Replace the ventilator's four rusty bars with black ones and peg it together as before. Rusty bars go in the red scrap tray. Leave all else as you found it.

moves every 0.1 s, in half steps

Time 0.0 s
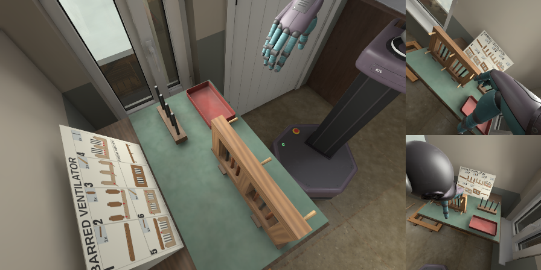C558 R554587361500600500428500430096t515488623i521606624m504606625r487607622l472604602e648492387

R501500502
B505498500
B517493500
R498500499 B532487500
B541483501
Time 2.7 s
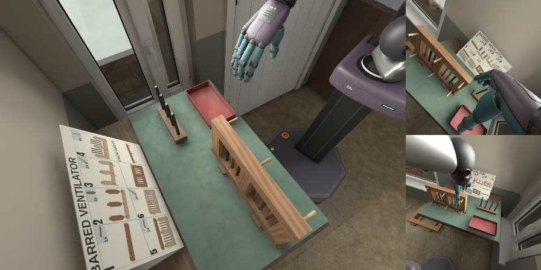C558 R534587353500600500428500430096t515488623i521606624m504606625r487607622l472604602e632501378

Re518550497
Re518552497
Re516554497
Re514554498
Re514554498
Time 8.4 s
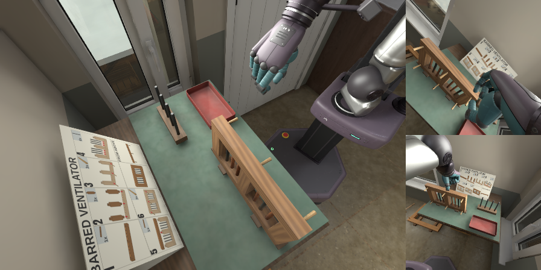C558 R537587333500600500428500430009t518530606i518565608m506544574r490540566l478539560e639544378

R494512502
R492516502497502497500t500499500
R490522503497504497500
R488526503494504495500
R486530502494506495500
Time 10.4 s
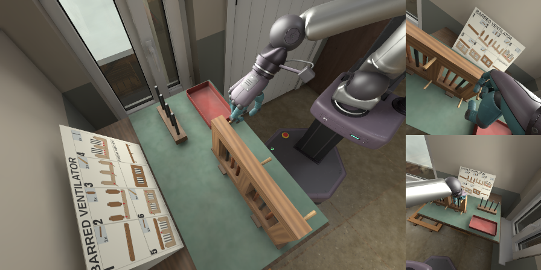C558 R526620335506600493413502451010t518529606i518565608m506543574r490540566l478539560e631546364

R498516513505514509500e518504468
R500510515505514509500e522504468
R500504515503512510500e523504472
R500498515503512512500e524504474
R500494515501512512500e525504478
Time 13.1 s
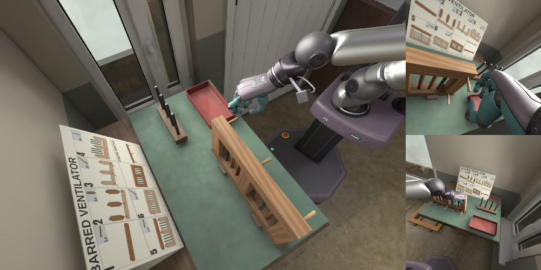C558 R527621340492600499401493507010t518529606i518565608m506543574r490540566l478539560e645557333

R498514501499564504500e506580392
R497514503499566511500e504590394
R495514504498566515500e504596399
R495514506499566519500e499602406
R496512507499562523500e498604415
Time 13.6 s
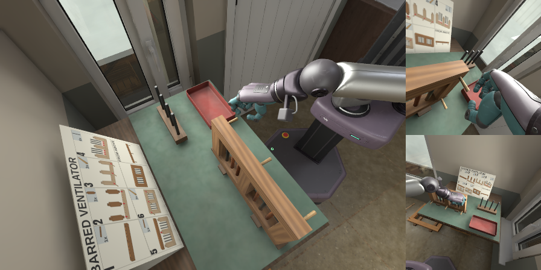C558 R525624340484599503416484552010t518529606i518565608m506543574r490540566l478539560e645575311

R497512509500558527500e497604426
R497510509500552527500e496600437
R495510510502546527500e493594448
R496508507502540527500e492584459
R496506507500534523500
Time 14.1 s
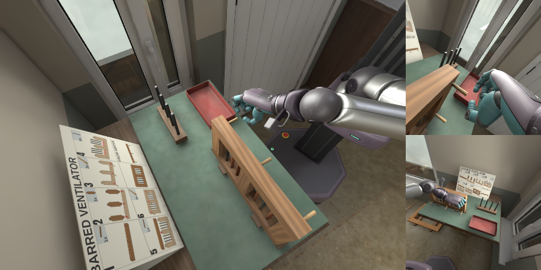C558 R524626342467594512443470577010t518529606i518565608m506543574r490540566l478539560e645596298

R498504507501526518500
R498502507502518514500
hold
R501500504499504504500
hold
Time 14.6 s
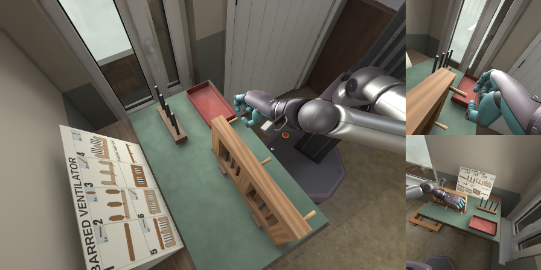C558 R524626342461591516454466582010t518529606i518565608m506543574r490540566l478539560e644604295

hold
hold
R477498486504502493500
R459498473508506485500
R459498473508506485500
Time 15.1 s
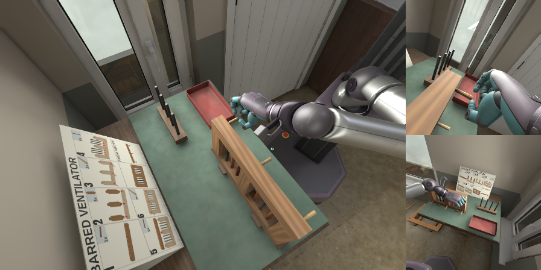C558 R520626340466592519454466582010t518529606i518565608m506543574r490540566l478539560e640605294

hold
hold
hold
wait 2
Rt500505500i500495500
hold
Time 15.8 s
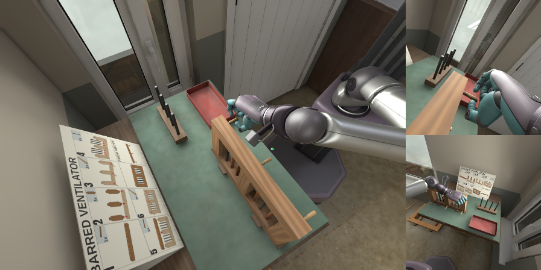C558 R518626338469593521454466582009t518530606i518564608m506543574r490540566l478539560e636605294

hold
Ri501495500
Rt500501500i501495500
Rt500497500i501495500
Rt500496500i500495500
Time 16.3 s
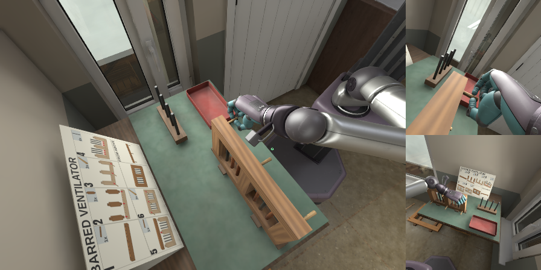C558 R518626338469593521454466582001t518534606i519556608m506543574r490540566l478539560e636605294

Ri500495500
Rt500502500i500499499l501500499
Rt500506499i500498498m500500497r500500497l501500497
hold
Ri501497498m500500497r500500497
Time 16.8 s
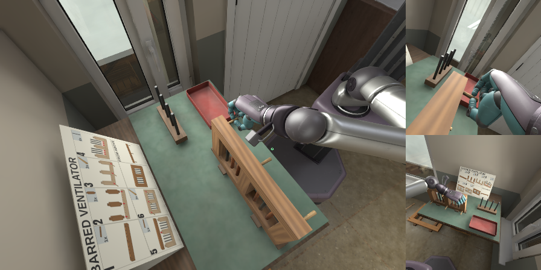C558 R518626338469593521454466582000t517534606i519554608m506543572r490540564l479539558e636605294

R511498507i501496498m500500497r500500497l500500497
R526498517t501504499m500500497
R543498527m500500497r500500497
R551500533m500500497r500501497l501501498
R544500529
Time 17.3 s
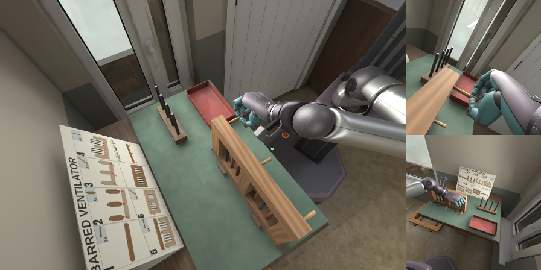C558 R524626341468593521454466582000t518535606i519554608m507544568r490540560l479539554e641604295

R527500519m500500497l500501498
hold
R504500505m500501498r499501499l500501499
hold
hold
R514530492494486495500
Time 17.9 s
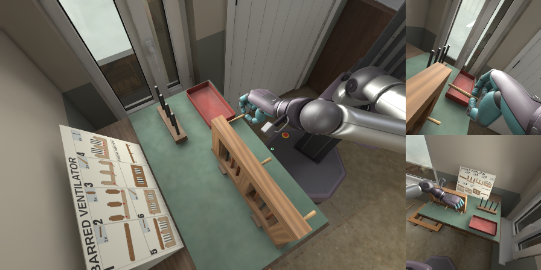C558 R527626343468593521454466582000t518535606i519554608m507544564r490542558l479541552e644604295

R528560481488472489500
R540584472485462484500
R541592469484460482500
R541594469484458482500
R541594469482458482500
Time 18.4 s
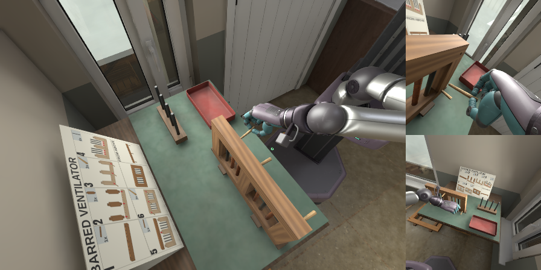C558 R534642337475597505433479571000t518535606i519554608m507545564r490542558l479541552e654594301

R543594469482458482500
R543594469482460482500
R543594469482460482500
R539592470483462484500
R529582479488472489500
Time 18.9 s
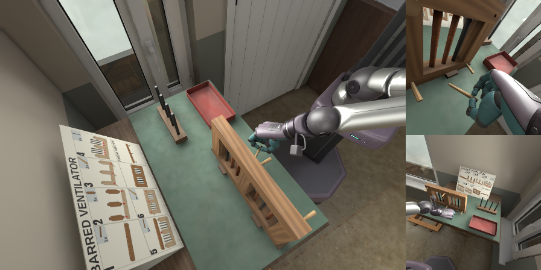C558 R543662330489599488413497549000t518535606i519554608m507545564r490542558l479541552e653574314

R516566489
R506542498
hold
hold
hold
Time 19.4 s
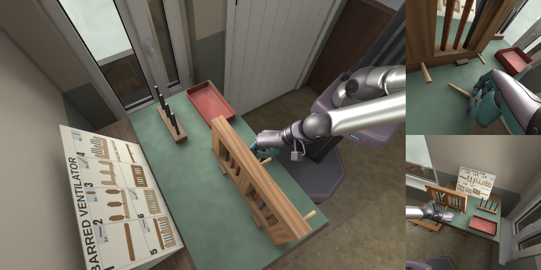C558 R545671328492599485410500543000t518535606i519554608m507545564r490542558l479541552e647569317

hold
R501498502t500502499i500498499
Rt499500500i500499500
Rt500498500i500502500
Rt500495500i500504499
Rt500492501i499511499m500499502r500500502l500499502
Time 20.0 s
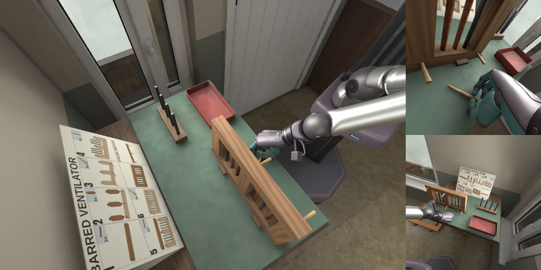C558 R546671328492599485410500544002t518533606i519555608m507545564r490542558l479541552e647569317

Rt500495500m500499506r500499504
Rt500499500m500500506l500498505
Ri499502500m500500506r500500504
R500474500m500500505r500501503l501499504
R498434494r500500502
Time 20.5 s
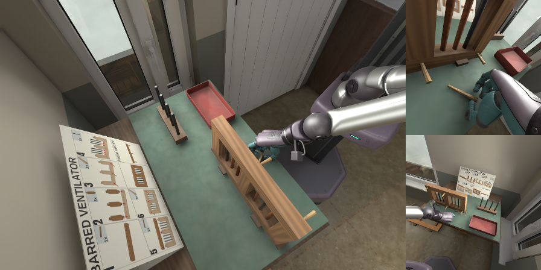C558 R545670328492599485410500544011t518529607i518565607m507544572r490541563l478539557e647569317

R498404486501506504500r500500502l501500502e572526491
R500398479505518511500
R501404468509530516500
R503410460512538519500r500499501
R501414454513540521500
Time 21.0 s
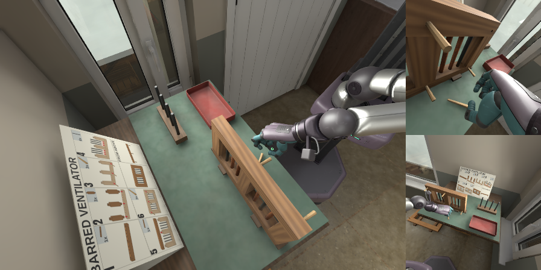C558 R545651323483598490417491555010t518529607i518565607m507543574r490541565l479539559e664584310

R502416451513540523500
R500418450513540523500
R500418450511540522500
R498420451511542522500
R498420451513542521500
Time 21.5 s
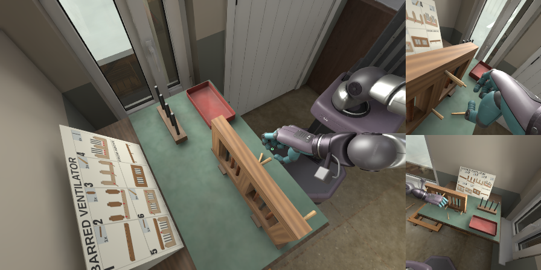C558 R544633313467594506439474575010t518529607i518565607m507543574r490540566l479539559e667606300

R499434461511534517500
R500458477
hold
hold
hold
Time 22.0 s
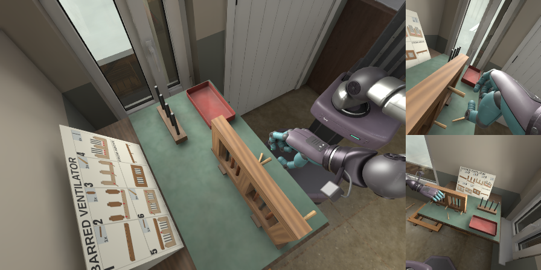C558 R544625308461591516454466582010t518529607i518565607m507543574r490540566l479539559e663612296

hold
R473504487504504493500
R450506473506506486500
R451506475506506486500
hold
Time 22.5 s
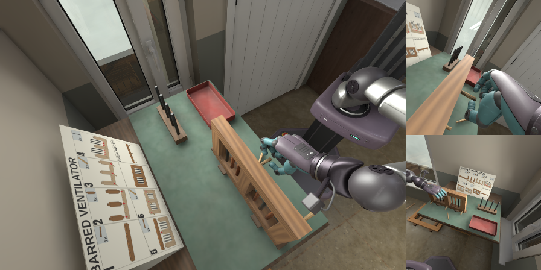C558 R538626304468592520454466582010t518529607i518565607m507543574r490540566l479539559e654610294

R493500498
R501498502500500500500
hold
hold
Rt500505500i501496501
hold
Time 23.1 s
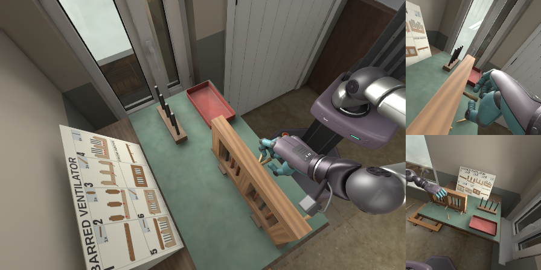C558 R538626304468593521454466582007t518531607i518563608m507543574r490540566l479539559e652610294

Ri501495500
Ri500494500
Rt500501500i500495500
Rt500497500i500495500
Ri501494500
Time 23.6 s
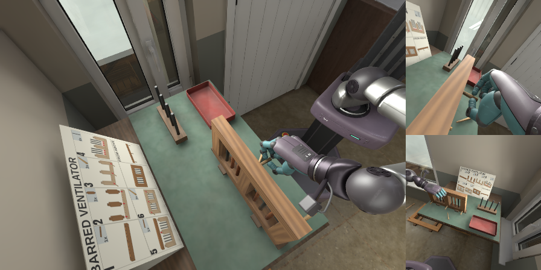C558 R538626304468593521454466582002t518533607i519556608m507543574r490540566l479539559e652610294

hold
Rt500503499i500498499
Rt500506498i500498497m500500497r500500497l500500498
Rl501500497
Ri501496498m500500497r500500497
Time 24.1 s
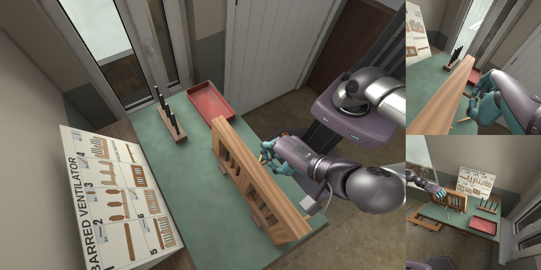C558 R538626304468593521454466582000t518534606i519554608m507544571r490540563l479539557e652610294

R509500508m500500497r500500497l501500497e508508500
R526500517m500500497r500500497e526508503
R541498525t500504498m500500497l500500498e542508507
R551498531m500500497r500501497l500501498
R544498529
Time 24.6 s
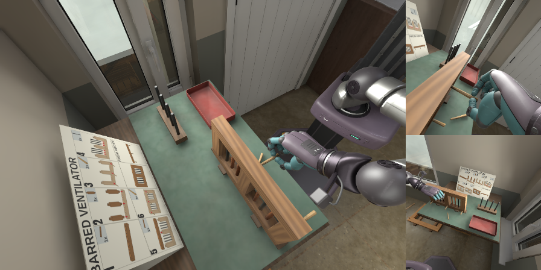C558 R544626307468593521454466582000t518535606i519554608m507544567r490540559l479540554e658611295

R528500519m500500497
Rm500501498r500501499l500501499
R504500505
hold
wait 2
R507530504494486493500
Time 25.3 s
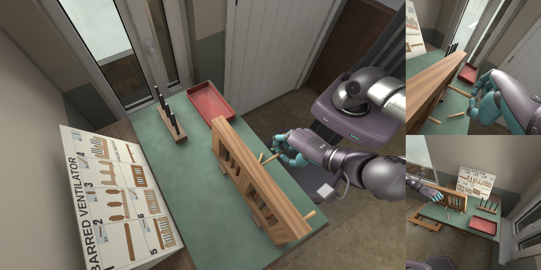C558 R547626309468593521454466582000t517535606i519554608m507545565r490541558l479541553e662611296

R514560506488474489500
R519584507485464484500
R521590508485460484500
R521592506485458484500
R521592506482458482500e535450534
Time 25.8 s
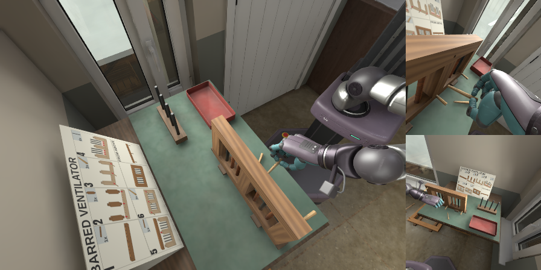C558 R550642309475597505433479571000t517535606i519554608m507545565r490541558l479541553e671605301

R521594506482458482500e521440536
R519594509482460482500
R519594507482460482500
R519590507483462484500
R514580506488472489500
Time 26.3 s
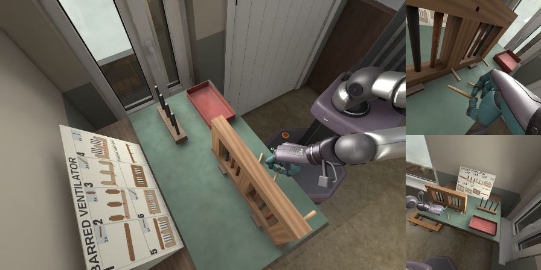C558 R555662309489599488413497549000t517535606i519554608m507545565r490541558l479541553e671589309

R510566505
R503542503
hold
hold
hold
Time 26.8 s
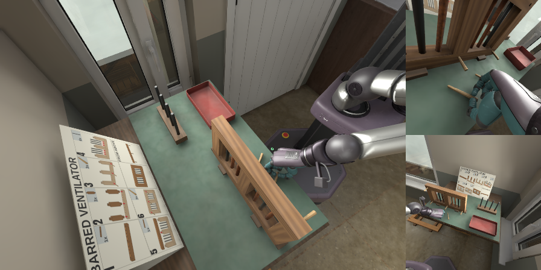C558 R556671309493599485410500543000t517535606i519554608m507545565r490541558l479541553e667585310

hold
Rt500502499i500498498
R501498502t499500500i500499500
Rt500498500i500502500
Rt500495500i500504500
Rt500491501i499512499m500499502r500500502l500500502
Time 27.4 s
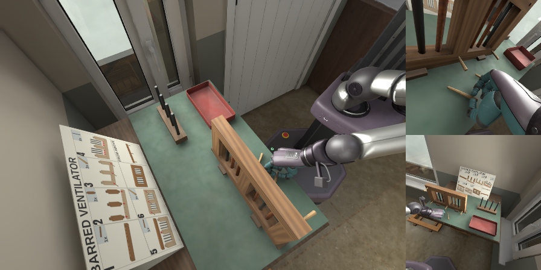C558 R556671309493599484410500543003t517533606i519555608m507545565r490541558l479541553e667585310

Rt501496500i499509499m500499505r500500503l500499504
Ri499506500m500500506r500500504
Rt500502500m500500506r500500504l500500503
R501476498m499500505l500500502
R502434491t500501500
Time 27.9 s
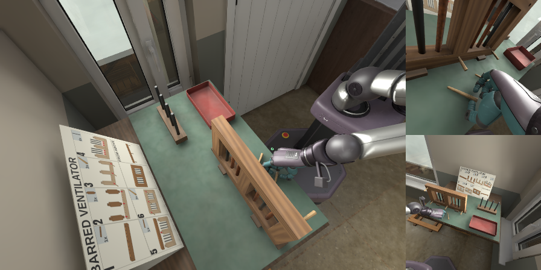C558 R556670309493599485410500543010t517529607i518565608m507544572r490541563l478540557e667585310

R506404477501506504500r500500502l500500501
R511396459505520511500m500500501l500500501
R516402441509532518500
R520410425513538521500r500499501e549618461
R520414419513540521500l501499501e523614458
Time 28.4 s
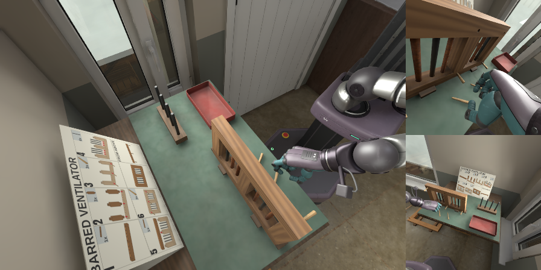C558 R558651300483598490417491556010t518530606i518565608m506543574r490541565l478540559e678597308

R521418415513540521500e499592461
R521420415513540521500e480578462
R520418413513540521500
R520418413513542521500
R520420413513542521500
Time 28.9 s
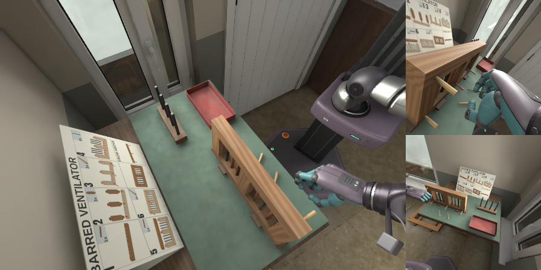C558 R562633282467594506439474575010t518530606i518565608m506543574r490540566l479539559e674612300

R516436428509534518500
R508460458
R504482484502510506500
hold
hold
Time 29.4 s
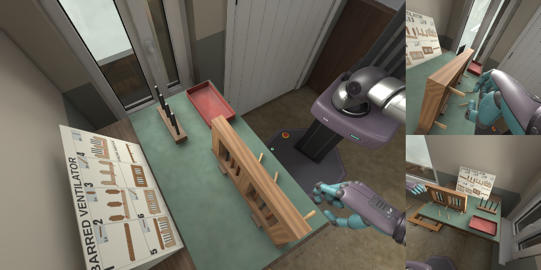C558 R564625273461591516454466582010t518530606i518565608m506543574r490540566l479539559e665614296

hold
R473504487503502491500
R450508473508506483500
R449508475508506485500
hold
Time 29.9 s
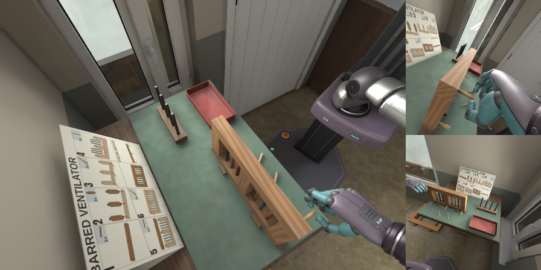C558 R558626270467592520454466582010t518530606i518565608m506543574r490540566l479539559e654613294

hold
hold
hold
hold
Rt500505500i500495500
hold
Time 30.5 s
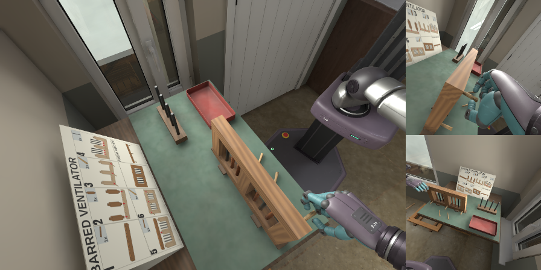C558 R557626269468592521454466582009t518530606i518564608m506543574r490540566l479539559e652612294

Ri501494500
Ri501494500
Rt500501500i501494500
Rt500497500i501494499
Rt500496500i501494499
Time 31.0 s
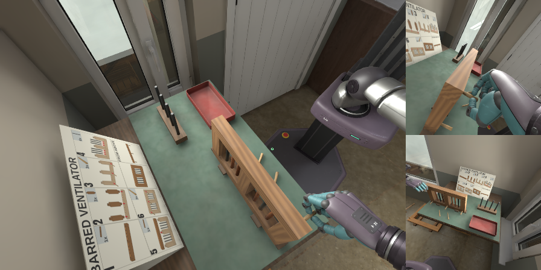C558 R557626269468592521454466582000t518534606i519555608m506543574r490540566l479539559e653612294

Rt500501499i500498498m500500499
Rt500505498i500498498m500500497r500500497l500500497
Rl501500497
Ri500497499m500500497r500500497
Ri501496498m500500497r500500497l501501498
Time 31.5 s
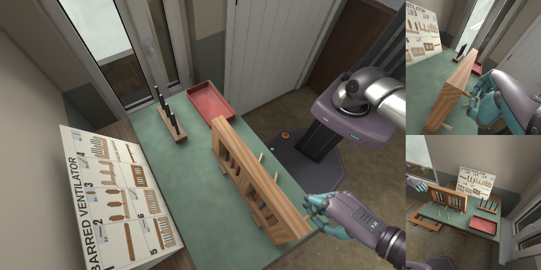C558 R557626269468592521454466582000t517535606i519554608m506544571r490540563l479539557e653612294

R509498508m500500497l500500498
R526498517m500500497r500500497l500500498
R543498527t500503499m500500497r500500497l500500498
R551498533e560508514
R544498529m500500497r499501498l500501499
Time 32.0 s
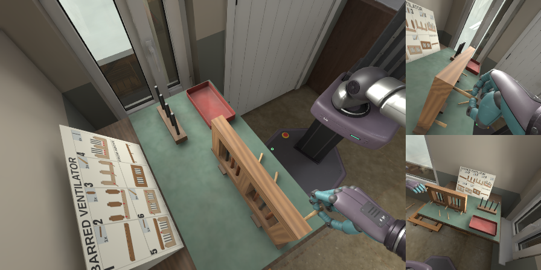C558 R563626272468592521454466582000t518535606i519554608m506544567r491540559l479540554e660613295

R527500519
hold
R504498505m500501499r500501499l500501499
hold
hold
hold
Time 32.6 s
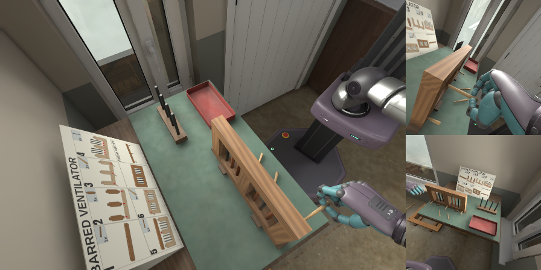C558 R566626274468592521454466582000t518535606i519554608m506545564r490542558l478541552e664613296

R501530516494486493500
R501560531488474489500
R500584542485464484500
R501590546482460482500e575494534
R499594546482458482500
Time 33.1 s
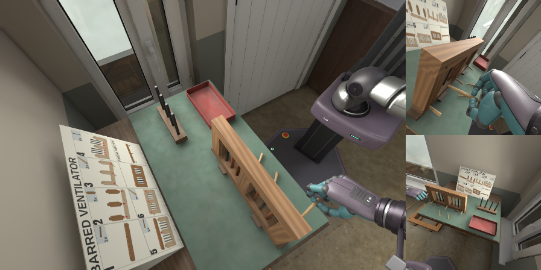C558 R566638279473596509438476575000t518535606i519554608m506545564r490542558l478541552e674612300

R499596546483458484500
R499594546483458484500
R499594546483458484500
R498594544482458482500
R498594542485460484500
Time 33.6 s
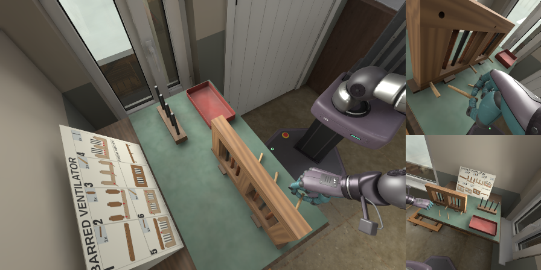C558 R566658287486599490416493554000t518535606i519554608m506545564r490542558l478541552e682604307

R499582532488472489500e487456512
R501568518
R502542508
R502522506
hold
